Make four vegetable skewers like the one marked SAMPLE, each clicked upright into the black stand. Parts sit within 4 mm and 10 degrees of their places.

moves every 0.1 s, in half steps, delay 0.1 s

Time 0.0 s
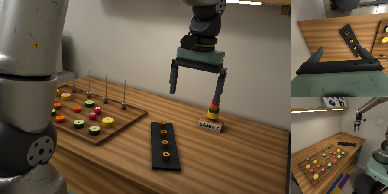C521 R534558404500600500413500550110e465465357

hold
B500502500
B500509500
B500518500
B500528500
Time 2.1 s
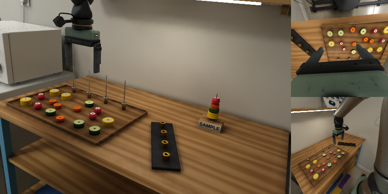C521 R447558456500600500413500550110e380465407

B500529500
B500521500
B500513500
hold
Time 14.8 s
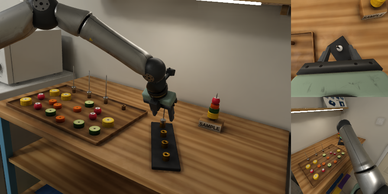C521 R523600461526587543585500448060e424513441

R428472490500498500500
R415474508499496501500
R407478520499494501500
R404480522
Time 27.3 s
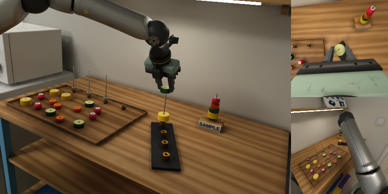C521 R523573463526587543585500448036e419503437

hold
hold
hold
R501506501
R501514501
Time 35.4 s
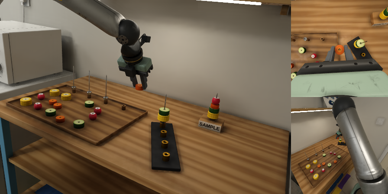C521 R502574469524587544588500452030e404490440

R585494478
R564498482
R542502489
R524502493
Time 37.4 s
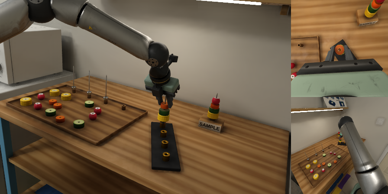C521 R524589463526587543585500448030e423509438

hold
hold
R500502500500500500517
hold
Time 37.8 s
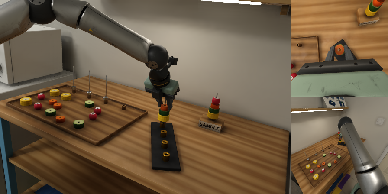C521 R524590463526587543585500448030e423510439

hold
hold
R496492496
R486480489
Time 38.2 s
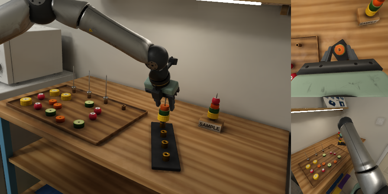C521 R524590463526587543585500448047e423510439

R469472486
R445472487500498500500
R421482497500494500500
R405496507500492500500
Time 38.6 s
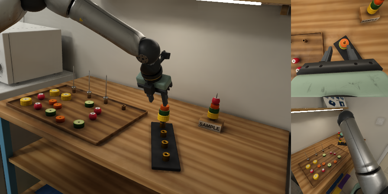C521 R515585460526586543586500449047e418502438

R397510515499490501500
R395516520499488501500
R395516520500488500500
R394516521500488500500e445460496
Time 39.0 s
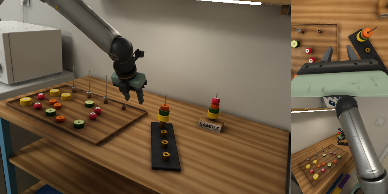C521 R492587463523586545590500456047e404489437

R395516520499488501500
R395518520499488501500
R402520518499492501500
R412524517499494501500
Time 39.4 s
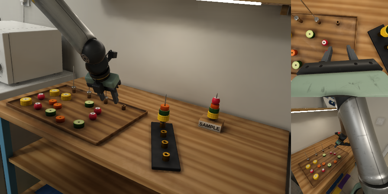C521 R469591468519586547593499464047e392480435

R432530514
R458534508501498501500
R480532503
R493522501
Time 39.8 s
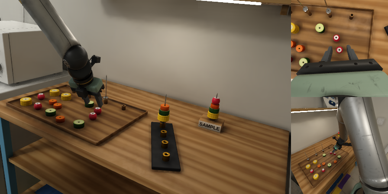C521 R456597470517586547594500466047e388477434

R497512500
R500506500
hold
hold
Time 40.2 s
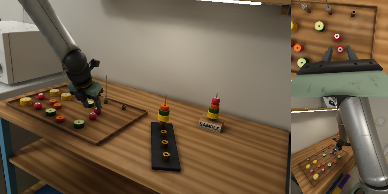C521 R455600470517587547594500466047e389478435

hold
R500518500
R500538500
R503544500
R500536500
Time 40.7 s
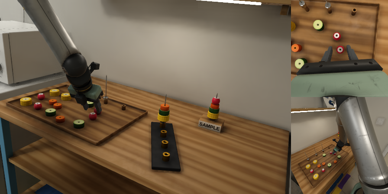C521 R456604470517587547594500466047e392481437

R500524500
R500514500499500499460
R500508500500500500460
R500504500500500500460
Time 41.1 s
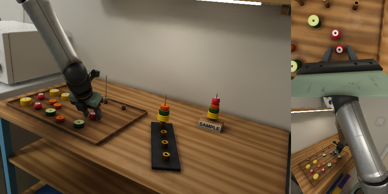C521 R456610470517587547594500466047e396484439

R501500499500500500490
R500500500500500500490
R500500500500500500490
R500500500500500500490
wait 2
R500486500
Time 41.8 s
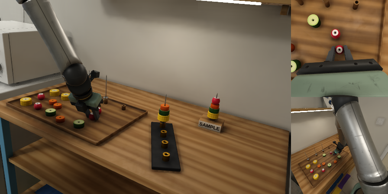C521 R456610470517587547594500466027e396484439

R503468500
R510446499
R520434497500502500500
R535428496500506500500
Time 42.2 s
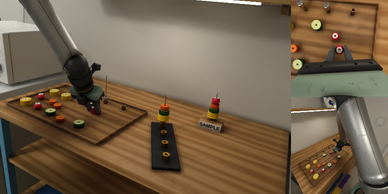C521 R457601470517586547594500466027e392481436

R554426494500508500500e480488494
R569434493500508500500
R578446493500508500500
R583454490500508500500
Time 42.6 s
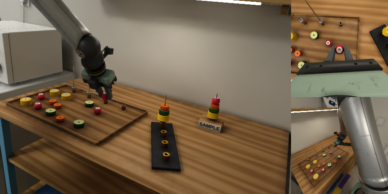C521 R468588469520586546592500461027e388478434

R588458489500510500500
R591466489500510500500
R592470490501510499500
R592474490501510499500
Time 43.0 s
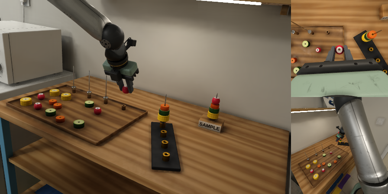C521 R490578467522587544589501454027e396483437

R593476489500508500500
R595482490499506499500
R595490490500506497500
R582494492
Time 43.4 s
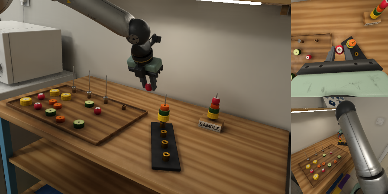C521 R510573464525587542586500449027e408492438

R566500493
R544500496
R524502499
R510500499
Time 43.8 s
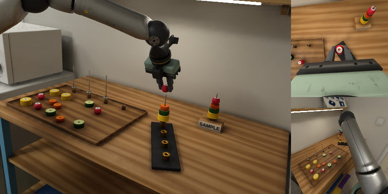C521 R523573463526587542585500448027e419502437

hold
hold
hold
R500506500
R501512501
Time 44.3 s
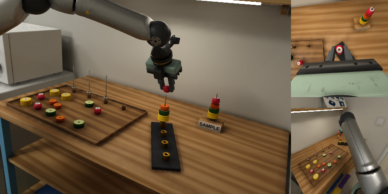C521 R524573463526587543585500448027e420503436

R501520501
R500528500
R500538500
R500542500
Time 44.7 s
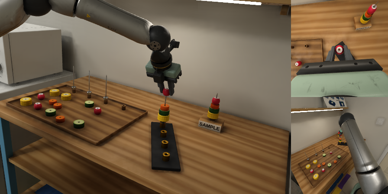C521 R524577463526587543585500448027e421505437

R500538500e506516508
R500530500
R499520501
R500510500
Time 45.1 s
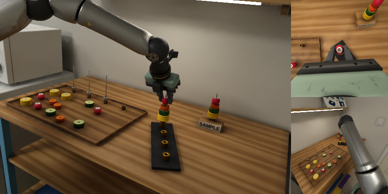C521 R524585463526587543585500448027e422508438

R500504500
hold
hold
R500502500500500500518
hold
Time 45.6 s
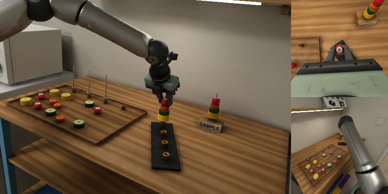C521 R524586463526587543585500448027e422508438

hold
hold
R496496493
R487490479
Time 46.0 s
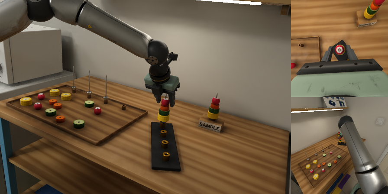C521 R524587463526587543585500448045e422508438

R475482466
R459474456
R443472477500496500500
R432478520499490501500
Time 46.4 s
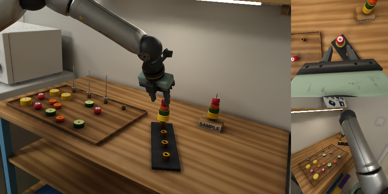C521 R518583456527586543585500448045e418501435

R432488559499486501500
R440496579500484500500
R446502585501484501500
R446506588500484503500
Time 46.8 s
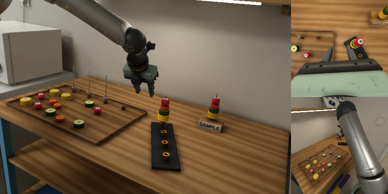C521 R503580468522586545591499457045e408492438

R438508582499484501500e466492531
R431508572500484500500e462486527
R424508562500482500500e460482514
R415512551500482500500e459478507
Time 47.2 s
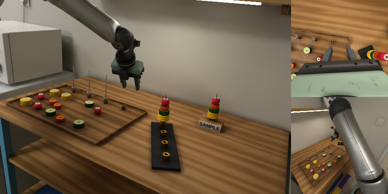C521 R491581484516587547595500467045e401490444

R411516544500484500488
R409522539500484500500
R419528538500486500500
R433532541500492500500
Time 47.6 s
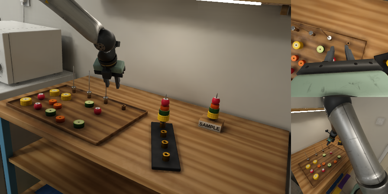C521 R469586495510587549598499481033e392485445

R455534540499496501500
R477530537
R494520525
R499512516
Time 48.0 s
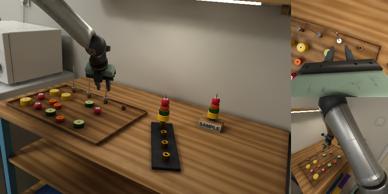C521 R461593503508587549599500484033e389486448

R500506508
hold
R500500503
hold
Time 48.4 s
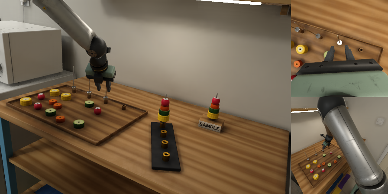C521 R461594505508587549599500484033e390487449

hold
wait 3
R501510510
R504518521
R506522525
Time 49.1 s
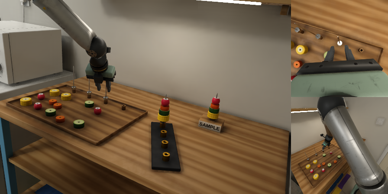C521 R461594506508587549599500484033e390488450

R504520524
R503522520
R501526516
R500520508
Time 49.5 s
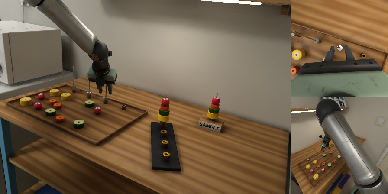C521 R462599511508587549599500484033e392492454

R500512503501500499467
R501506499
R501504499
hold
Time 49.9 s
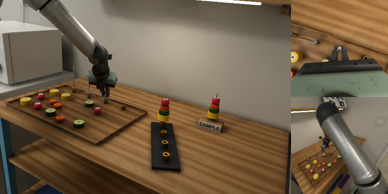C521 R462602512508587549599500484003e394494455

hold
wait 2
R500488500
R500474500
R500458500
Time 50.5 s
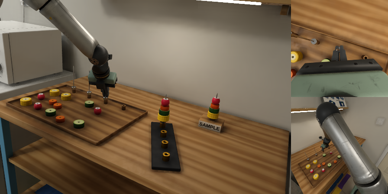C521 R462602512508587549599500484003e393494455

R503448497
R510440487
R521440470500502500500
R538450448501508501500
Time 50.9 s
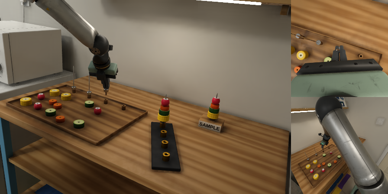C521 R462593512508587549599500484003e390489452

R554464429500512500500
R561480422499514501500
R562490421500516500500e523502483
R564496417500518500500
